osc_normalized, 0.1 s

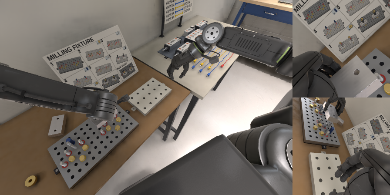R 430 -345 196, 0 0 -100, 42 91 0, 25, tips 12 21 104, 20 58 105, 6 58 105, -8 34 56, -18 33 50. L 428 5 137, 1 0 -100, -94 -34 -1, 51, tips 13 -8 105, 18 -72 106, 3 -72 105, -11 -72 102, -23 -71 91. Base. Camera 120 -36 582, 55 -28 -79, -45 -89 0

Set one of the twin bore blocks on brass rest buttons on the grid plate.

[-0.002, -0.002, 0.000, 0.000, 0.000, 0.000, 0.39, 0.000, 0.000, 0.000, 0.000, 0.000, 0.000, 0.000, 0.000, 0.000, 0.000, 0.000, 0.000, 0.000, 0.000, 0.000, -0.017, -0.024, -0.130, 0.000, 0.000, 0.000, 0.12, 0.006, -0.062, -0.025, 0.000, 0.036, -0.005, 0.006, 0.018, -0.005, 0.000, 0.000, 0.000, 0.000, 0.000, 0.000, 0.000, 0.000, 0.000]
